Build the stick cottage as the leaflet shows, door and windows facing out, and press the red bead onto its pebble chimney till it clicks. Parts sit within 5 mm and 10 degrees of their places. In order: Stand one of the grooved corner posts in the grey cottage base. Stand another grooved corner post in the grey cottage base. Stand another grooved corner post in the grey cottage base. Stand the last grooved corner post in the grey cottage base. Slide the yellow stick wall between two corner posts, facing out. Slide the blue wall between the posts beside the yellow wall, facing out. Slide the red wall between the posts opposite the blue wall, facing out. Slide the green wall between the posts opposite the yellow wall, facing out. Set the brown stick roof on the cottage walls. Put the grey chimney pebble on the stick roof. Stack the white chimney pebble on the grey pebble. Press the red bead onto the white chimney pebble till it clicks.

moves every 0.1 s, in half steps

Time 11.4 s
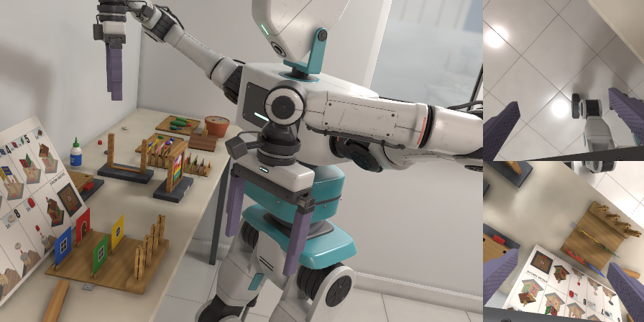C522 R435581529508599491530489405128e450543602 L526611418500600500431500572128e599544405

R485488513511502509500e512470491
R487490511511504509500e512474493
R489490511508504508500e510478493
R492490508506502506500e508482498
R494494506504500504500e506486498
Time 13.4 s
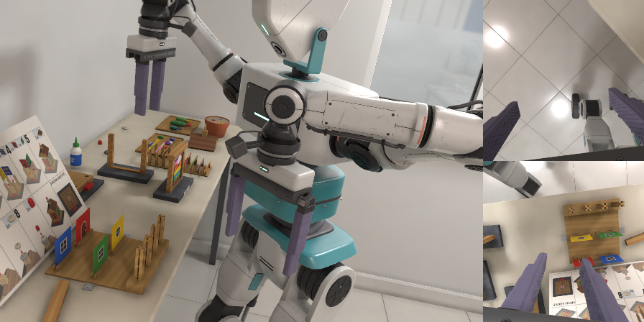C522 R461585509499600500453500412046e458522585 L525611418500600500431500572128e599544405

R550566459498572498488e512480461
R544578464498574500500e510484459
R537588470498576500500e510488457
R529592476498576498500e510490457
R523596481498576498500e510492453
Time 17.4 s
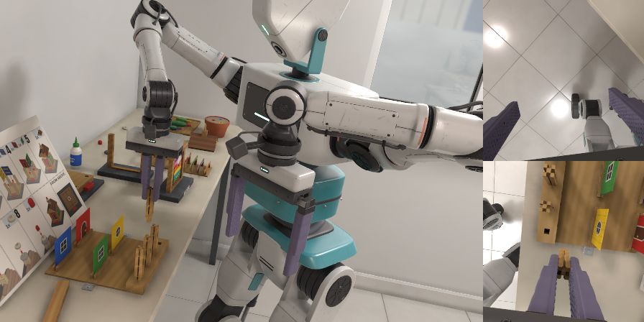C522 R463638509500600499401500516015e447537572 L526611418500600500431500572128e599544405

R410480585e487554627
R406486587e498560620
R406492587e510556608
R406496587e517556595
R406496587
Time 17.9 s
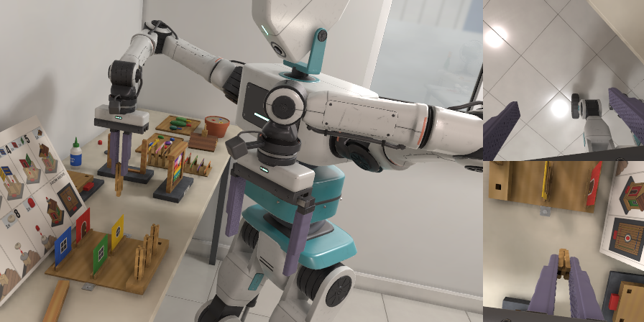C522 R438635533501600499401501516015e448553605 L525611418500600500431500572128e599544405

R406498587
R404500587502498502500
R404502587
R404504587
R406504585
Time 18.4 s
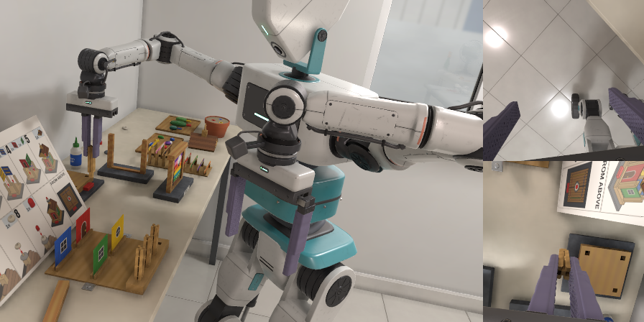C522 R413635557501600499401501515015e454562619 L525611418500600500431500572128e599544405

R406506585
R404510587
R406514585
R416522574
R429530562
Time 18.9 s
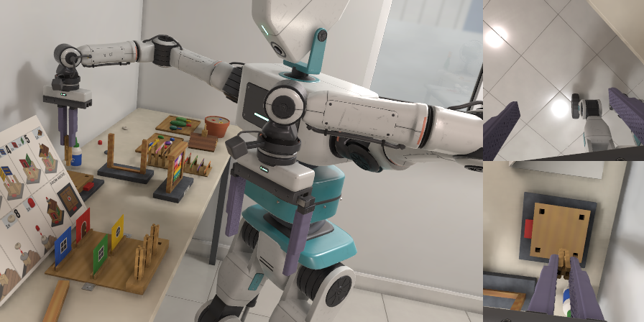C522 R389639579501600499401501515015e453565619 L525611418500600500431500572128e599544405

R456534534
R481532511
R494518500
hold
hold
R498500498
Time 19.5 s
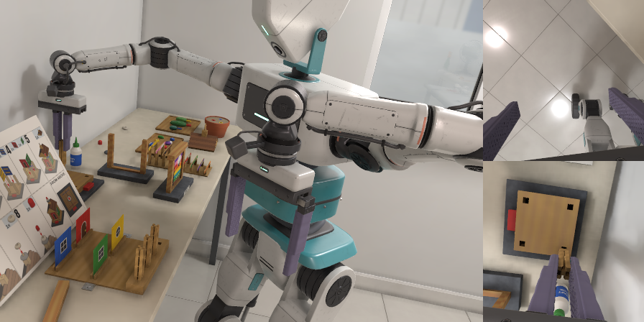C522 R385645582500600500401500515015e451566617 L525611418500600500431500572128e599544405

R498504498
R498508498498498500500
R498510498
R498510498
R500510498
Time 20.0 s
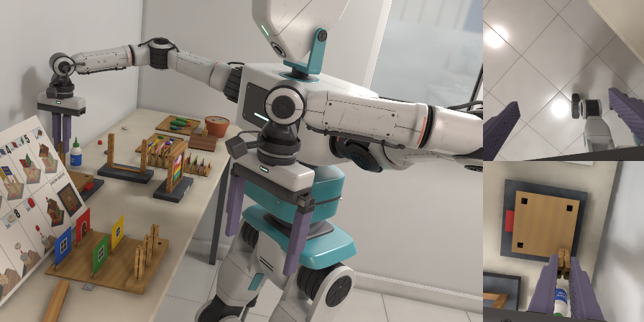C522 R385647582500600499401500514015e451567616 L525611418500600500431500572128e599544405

R500510500
R500516500
R500520500500500500500
R498502500
R500502502
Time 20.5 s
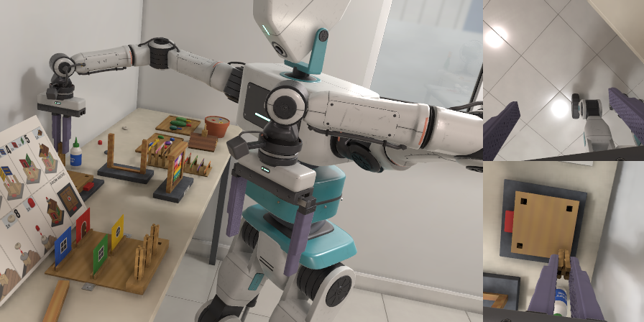C522 R385647582499600500401500514015e451567616 L526611418500600500431500572128e599544405

hold
hold
hold
hold
R500496500
R500490500
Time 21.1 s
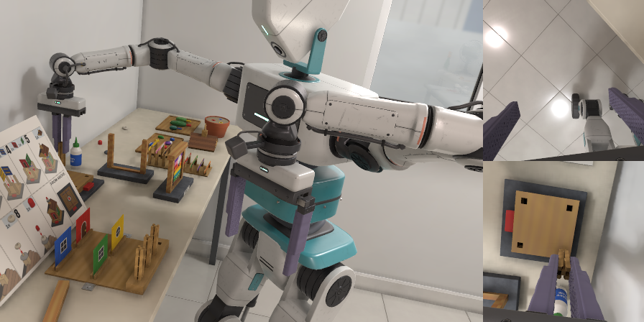C522 R385646582500600499401500514015e451567617 L525611418500600500431500572128e599544405

R500490500
hold
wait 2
R500502500
R500506502502500500500
R502508502
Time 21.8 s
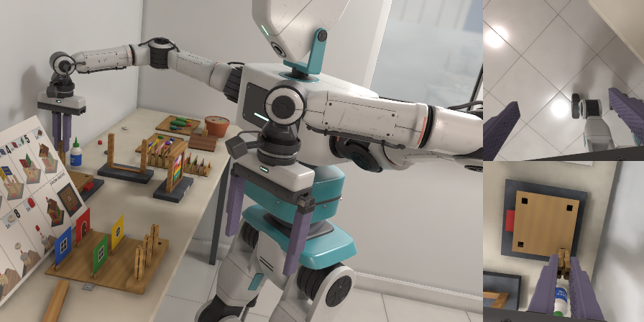C522 R385646582500600500401500514015e451567617 L525611418500600500431500572128e599544405

R502510502
R500512500
R500512500
R500514502
R500512502
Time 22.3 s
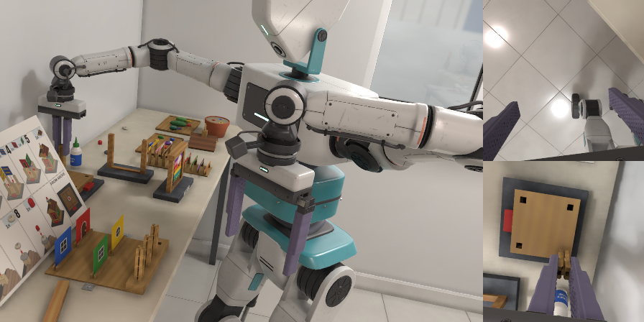C522 R385649582500600500401500514015e451568617 L525611418500600500431500572128e599544405

R500510500
R500510500
R500508500
R500504500
hold
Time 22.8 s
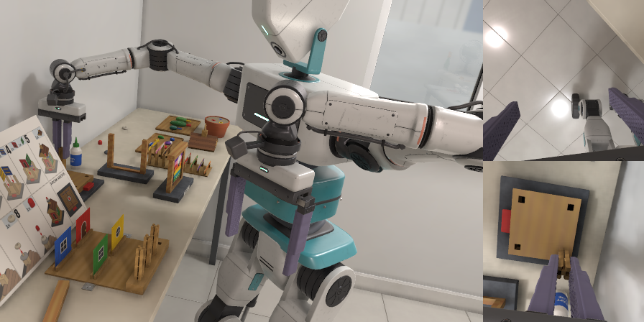C522 R385651582500600500401500514015e451568616 L525611418500600500431500572128e599544405

hold
R500500500500500500515
hold
hold
hold
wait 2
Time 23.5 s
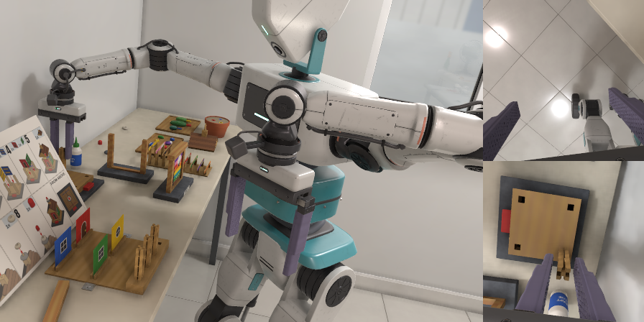C522 R385651582500600500401500514030e451568616 L525611418500600500431500572128e599544405

R500492500
R500476500
R500452500
R500430498
R511428485
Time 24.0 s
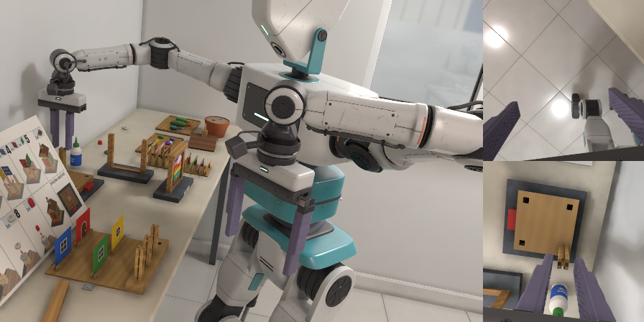C522 R385641582499600500401499514030e452566617 L525611418500600500431500572128e599544405

R532442466
R553458443
R570472422e504486504
R579480408500502498503e500484496
R585486403e495486490
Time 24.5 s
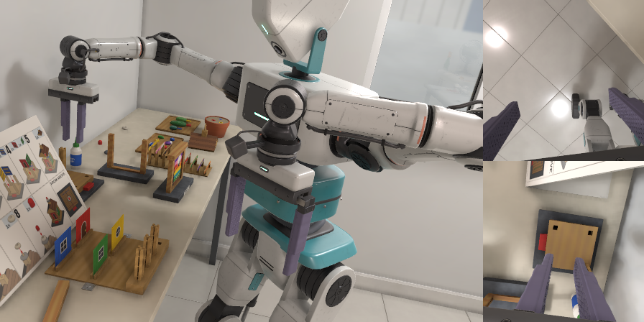C522 R400630565499600500401499515030e453563619 L525611418500600500431500572128e599544405

R587490405500500498504e489486481
R587494405e484482471
R587498403500500498505e480478461
R585498403e478474453
R585500405
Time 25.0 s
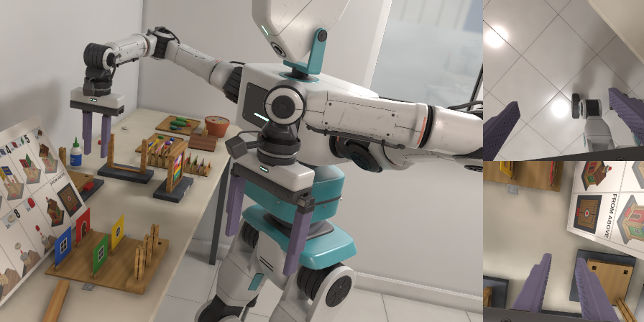C522 R424628539499600501401499515035e449557610 L525611418500600500431500572128e599544405

R587502403
R587502403
R585502403498502498500e480474415
R585506405e485472407
R585508405498500498500e491476398
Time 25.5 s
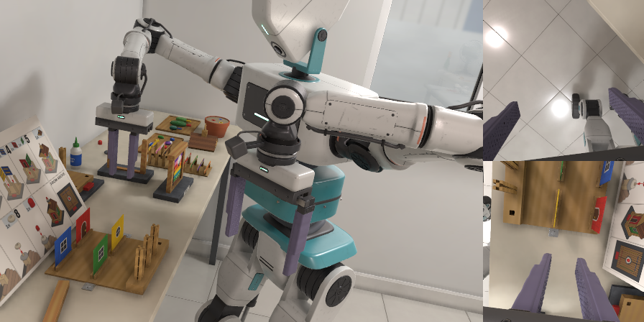C522 R448629513500600501401499516035e443550587 L525611418500600500431500572128e599544405

R585510405e497484394
R585514405e502490390
R578524414e509498393
R566536424e511508405
R545542448
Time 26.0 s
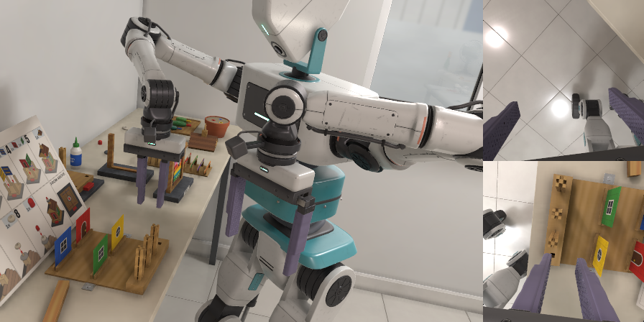C522 R469635490500600501401500516035e444548557 L526611418500600500431500572128e599544405

R521538475
R504528494
hold
R498502500
hold
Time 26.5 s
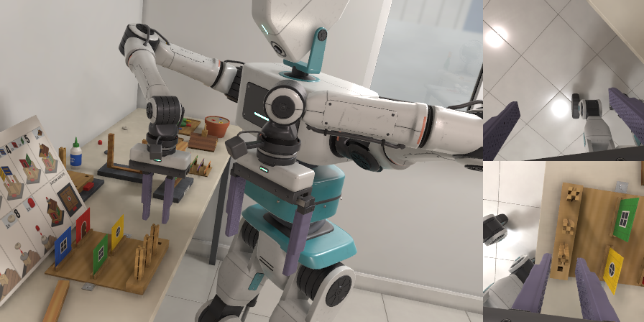C522 R472641486500600500401500516035e444551552 L526611418500600500431500572128e599544405

hold
hold
R500512502500500500493
R500526502
R500538502
R502544502
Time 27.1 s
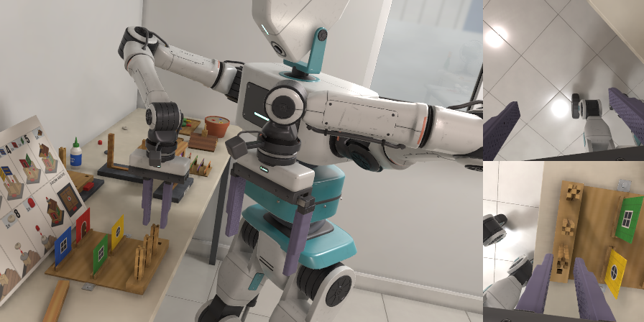C522 R472646487500600500401500516028e444554552 L525611418500600500431500572128e599544405

R502540500
R500532500
R498518500
hold
hold
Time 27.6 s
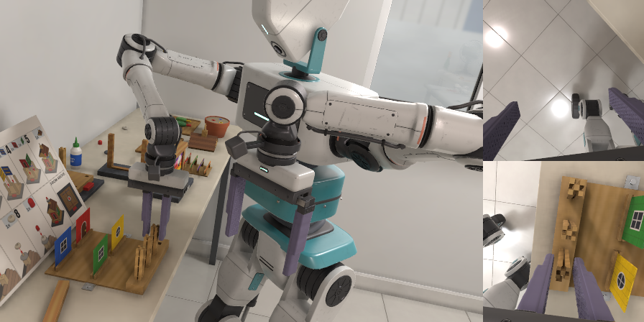C522 R472653487500600500401500515028e443557550 L525611418500600500431500572128e599544405

R500498500500502500472
hold
hold
hold
hold
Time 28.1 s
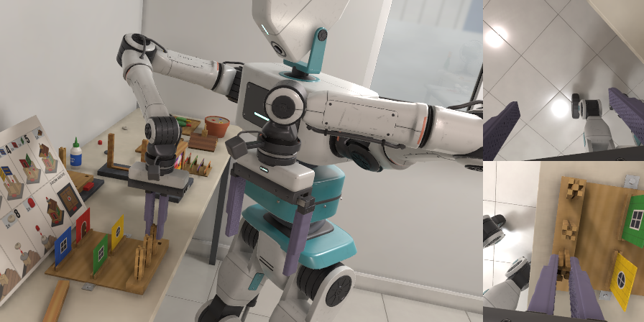C522 R472653487500600500401500516015e443557550 L525611418500600500431500572128e599544405

hold
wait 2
R500484500
R500462500
R496434504500498500500
R490414509500494500500e506454530
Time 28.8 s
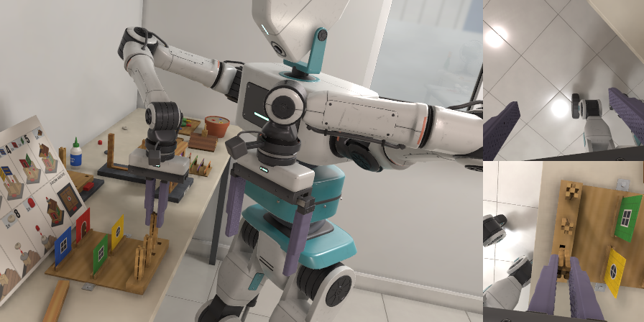C522 R472642487500600500401500515015e444553553 L525611418500600500431500572128e599544405

R479410519500488500500e504456542
R465416530502482500500e499470554
R450428543502476500500e497480564
R438440549502470500500e496488572
R429452558500464500500e496500578
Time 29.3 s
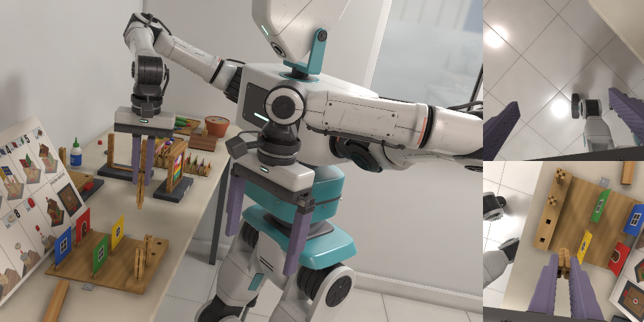C522 R459622498500600500400500493015e443546569 L525611418500600500431500572128e599544405

R421462566500460500500e496510582
R412470575502454500500e498518582
R406478579502452500500e502522578
R404486581502452502500e506524572
R404492581502450502500e509522566
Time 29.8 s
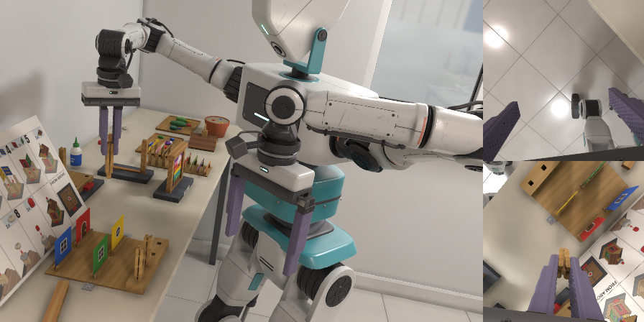C522 R434615519501600500412501452015e444551591 L525611418500600500431500572128e599544405

R404496581500450502500e511522558
R402498581500450502500e511522550
R402502583502450502500e508522538
R402504581502452500500e507516528
R402506581502452500500
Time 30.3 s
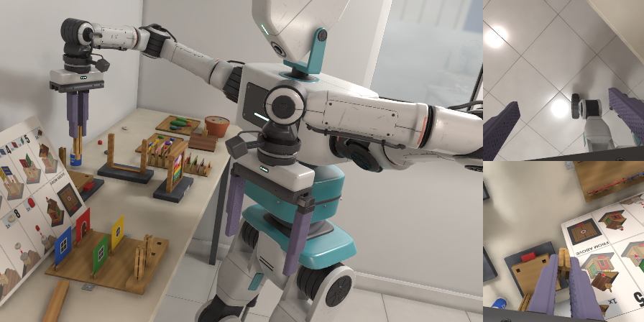C522 R408615541502600500443501418015e446556604 L525611418500600500431500572128e599544405

R404514579500452502500
R412528573500454502500
R419542564500458504500
R435558553502466504500
R448572541502474502500
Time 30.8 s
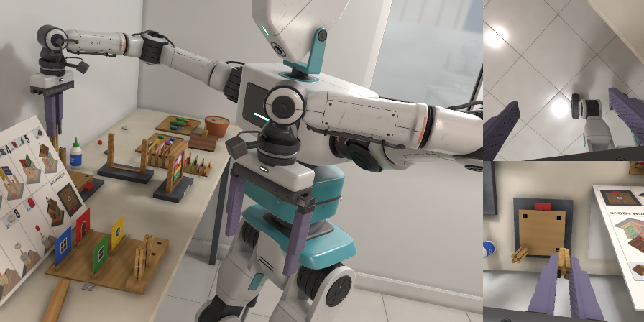C522 R387626559501600500477501403015e446562605 L525611418500600500431500572128e599544405

R463586526500480502500
R477592517500488502500
R488574509500494502500e496520496
R496548500e498506496
R500522498e500502500
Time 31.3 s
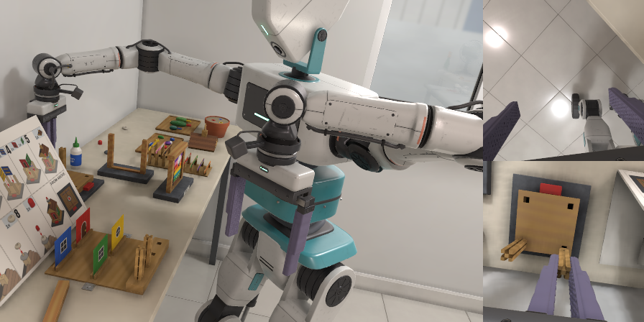C522 R382645563500600500485501401015e444568603 L525611418500600500431500572128e599544405

hold
hold
hold
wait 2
R500502500
R500506498500498500500
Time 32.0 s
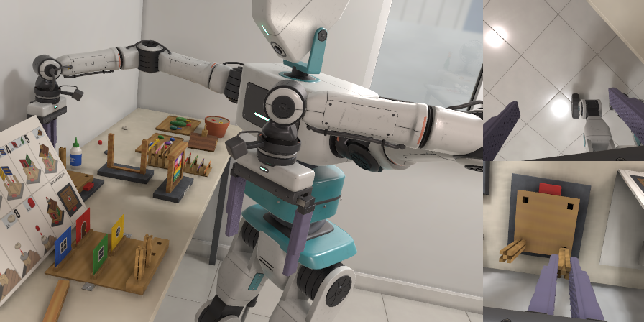C522 R382645563500600500485500401015e444568604 L525611418500600500431500572128e599544405

R500510498
R500510500
R500510500
R500510500
R500510500
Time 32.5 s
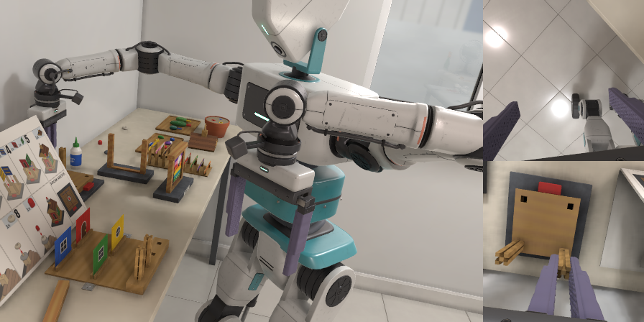C522 R382648562500600500486500401015e444569603 L525611418500600500431500572128e599544405

R500510500
R500510500
R500510500
R500508500
R500508500
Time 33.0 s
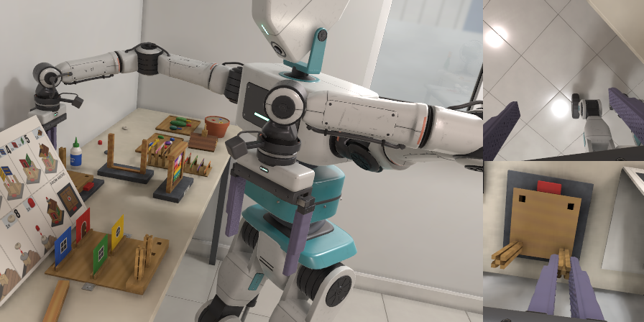C522 R382651562500600500486500401015e444570603 L525611418500600500431500572128e599544405

hold
hold
hold
R500500500500500500515
hold
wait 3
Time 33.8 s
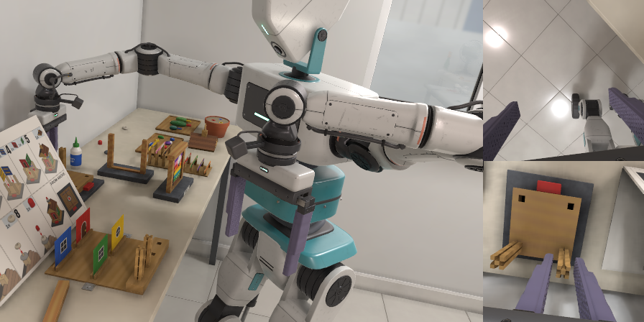C522 R382651562500600500486500401030e444570603 L525611418500600500431500572128e599544405

hold
R500492500
R500476500
R500448500
R502416498
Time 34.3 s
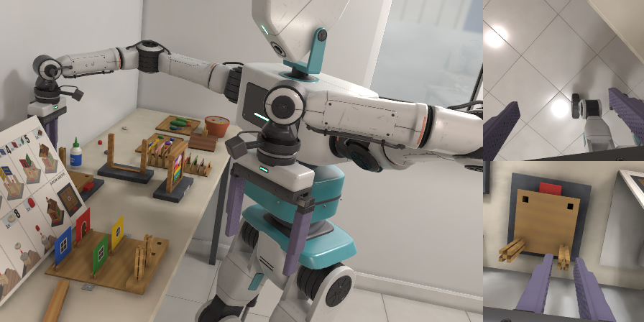C522 R382643562500600500486500401030e444568604 L525611418500600500431500572128e599544405

R504398494500504500500
R509396489500508500500
R519404481500512500500
R529412470500518500500
R540424460502522498500e503464490
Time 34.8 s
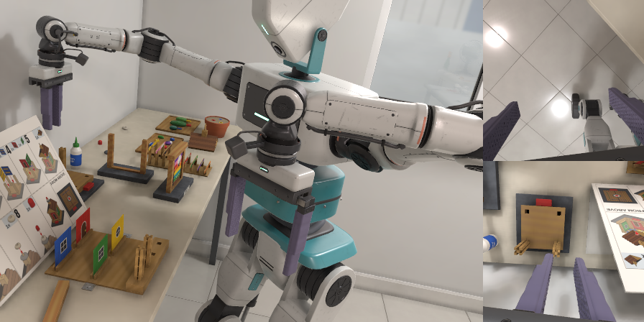C522 R387616557500600500474500403030e445560604 L525611418500600500431500572128e599544405

R549438449502528498500
R559452439500534500503
R568464430500536500500
R578476422500540498504
R584488416500544498500
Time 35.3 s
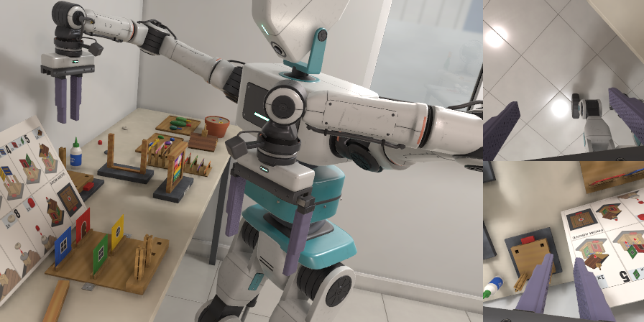C522 R406606539500600501444501417034e446553601 L525611418500600500431500572128e599544405

R588496411498544498505e494480468
R588500411498546498500e494478460
R587500409498546498500e494476452
R587502409500546500500e495474442
R587504409500546500500e497474436
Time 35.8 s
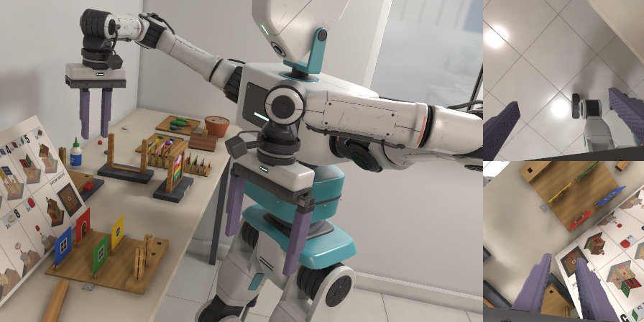C522 R430606514499600501415500448035e444547589 L525611418500600500431500572128e599544405

R590508411498544498500e498478430
R588512411498544498500e502478426
R586518411498546498500e506480420
R584526416498546500500e510484417
R580534420498542500500e514490417
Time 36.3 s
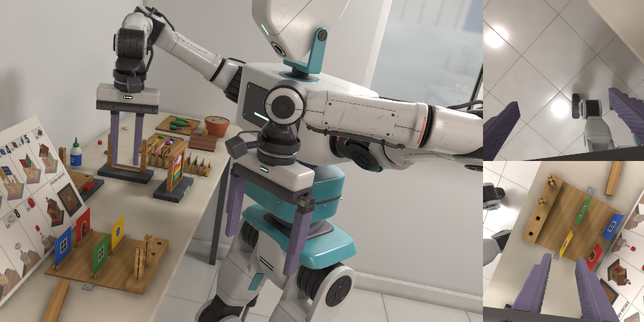C522 R454611490500600501401500487035e445541567 L525611418500600500431500572128e599544405

R570544428498538498500
R561552437498532498500
R549558449498526500500
R540564460500520500500
R529568470500512500500
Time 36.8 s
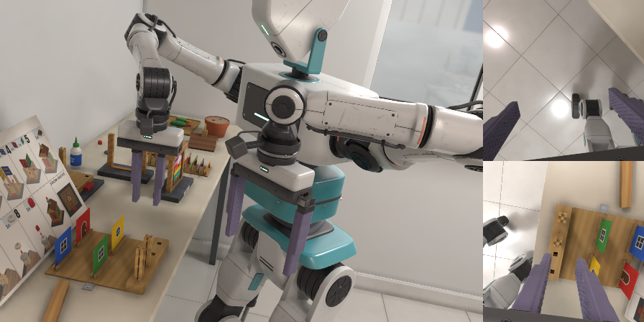C522 R468626476500600501401500513035e449544548 L526611418500600500431500572128e599544405

R517576481498508500500
R509570489
R504552496
R500530500
R500512500
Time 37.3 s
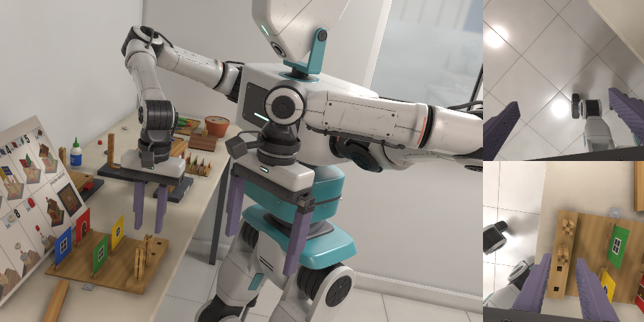C522 R470641474500600500401500515035e448551542 L525611418500600500431500572128e599544405

R500502500500502500500
hold
hold
R500512502500500500493
R500526504e500506496
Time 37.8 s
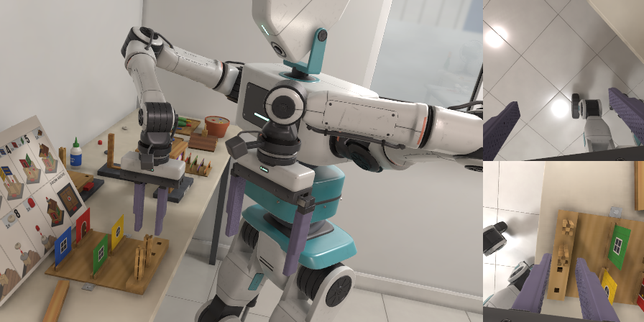C522 R470642474500600501401500516035e448551542 L526611418500600500431500572128e599544405

R502540504e500510494
R502546502
R502542502500502500500
R500530500
R500516500
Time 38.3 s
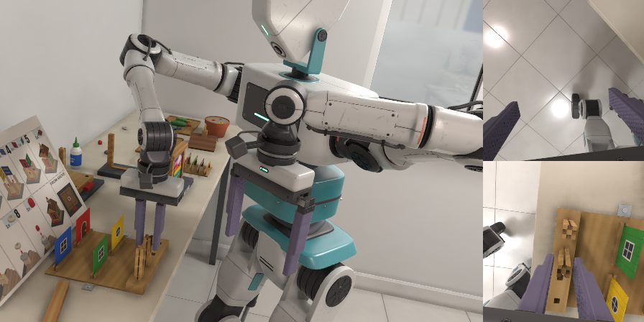C522 R470652475500600501401500517028e448556540 L525611418500600500431500572128e599544405

R500506500
hold
R500500500500500500472
hold
hold
hold
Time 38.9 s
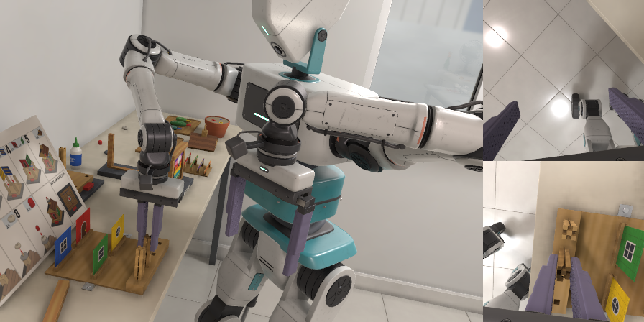C522 R470653475500600501401500517016e448556540 L525611418500600500431500572128e599544405

hold
hold
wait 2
R500482500
R498462500
R494438506
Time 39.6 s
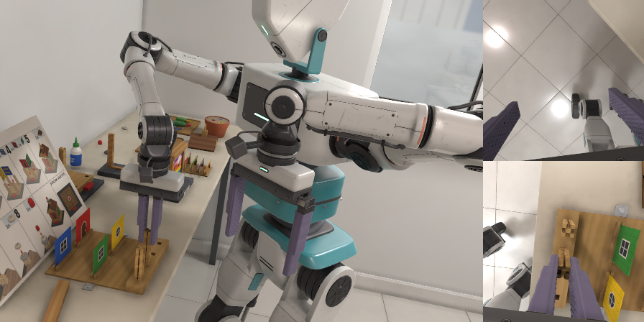C522 R470647475500600500401500517015e448554541 L525611418500600500431500572128e599544405

R489420519
R478422537
R467436556
R454452576
R445464591
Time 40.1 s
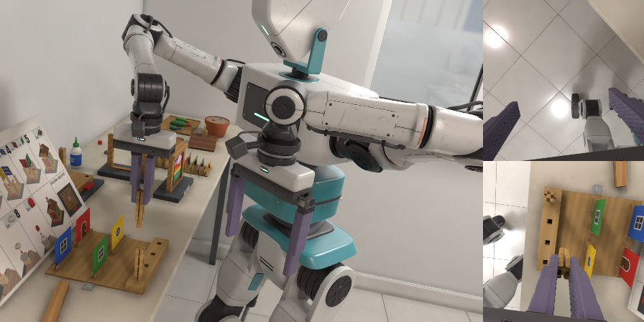C522 R461629489500600500401500517015e445545558 L525611418500600500431500572128e599544405

R437478601e488496613
R435490607502498500500e494504616
R434496610e502512614
R433500608
R435500607
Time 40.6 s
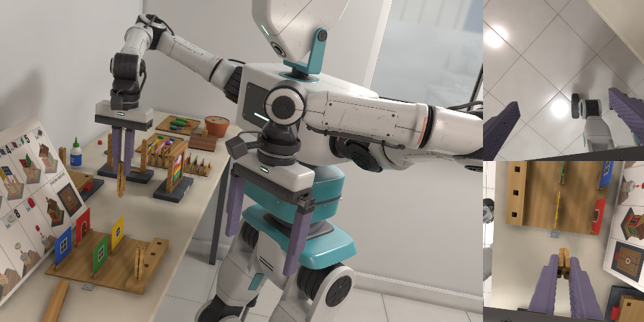C522 R444627518501600500401501516015e444548590 L525611418500600500431500572128e599544405

R433500608
R433502608
R433504608e533536586
R433506608e536534576
R432508610502498500500e535536566
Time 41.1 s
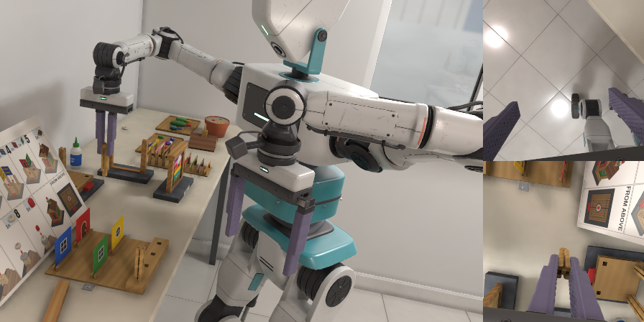C522 R426628548501600500401501516015e452558616 L526611418500600500431500572128e599544405

R431512608
R433518606
R437526601
R441534595
R454544574
